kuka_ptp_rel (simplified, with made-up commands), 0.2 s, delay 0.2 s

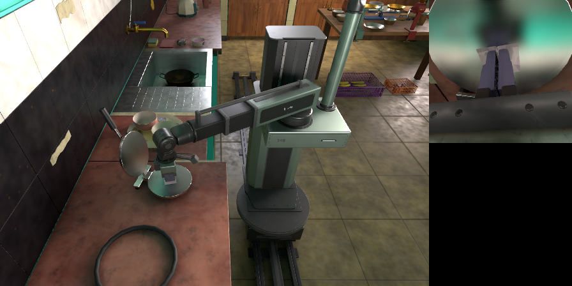R joints 61 98 98 0 -90 18, 337 -522 37, 0 0 -100, 98 19 0, 2. Torso joints 524. Base. Camera 1083 -351 840, -76 0 -65, 0 100 0

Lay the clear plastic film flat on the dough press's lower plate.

GRIP(35.8)
